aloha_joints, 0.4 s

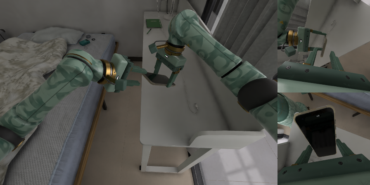R joints 81 14 -55 69 121 -134 153, 582 -83 915, -11 18 -98, 84 55 1, 80. L joints 54 30 -44 122 74 -77 120, 515 13 977, 46 -71 -53, -29 44 -85, 42. Torso joints 256. Camera 179 3 1286, 65 3 -76, 4 -100 0
[0.950, 0.527, -0.762, 2.131, 1.296, -1.343, 2.103, 0.38, 1.407, 0.241, -0.952, 1.206, 2.105, -2.339, 2.679, 0.73, 0.256]

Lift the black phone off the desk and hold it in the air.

[0.949, 0.528, -0.763, 2.136, 1.295, -1.345, 2.108, 0.38, 1.412, 0.243, -0.954, 1.208, 2.113, -2.341, 2.683, 0.64, 0.256]
